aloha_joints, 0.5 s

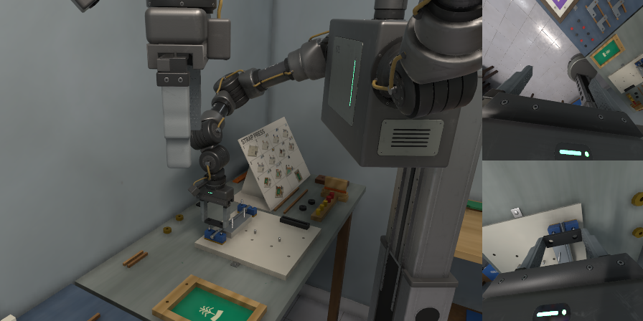R joints 65 30 -102 99 -68 -24 -83, 430 -208 94, 0 1 -100, 86 -52 0, 69. L joints -15 139 16 104 -69 44 127, 427 477 587, 0 0 -100, 0 -100 0, 110. Torso joints 928. Base. Camera 381 856 703, -3 -93 -36, -100 2 2
[-0.259, 2.432, 0.277, 1.820, -1.212, 0.766, 2.208, 1.00, 1.143, 0.521, -1.789, 1.719, -1.181, -0.426, -1.444, 0.63, 0.928, 0.000, 0.000, 0.000]

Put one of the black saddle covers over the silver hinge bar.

[-0.259, 2.432, 0.278, 1.821, -1.212, 0.765, 2.209, 1.00, 1.137, 0.521, -1.794, 1.709, -1.177, -0.432, -1.452, 0.54, 0.928, 0.000, 0.000, 0.000]
